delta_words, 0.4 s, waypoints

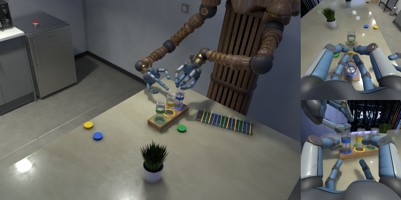R 135 994 1567, 53 0 -85, -60 70 -38, 97, tips 0 -58 179, 59 0 179, 0 58 179, -59 -1 179. L 232 908 1440, -58 41 -70, -73 -64 23, 25, tips 0 22 179, 22 0 178, 0 -22 178, -22 0 178. Base. Camera 1123, 3 58 81, 100 -6 0

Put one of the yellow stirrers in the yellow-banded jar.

R right 0 open 1t500499499i500501499m501500500r500500500 L right 2 up 3 away 1 ccw 1 tipleft 1 open 5t500502500i503500500m500497500r498500500 B500500500
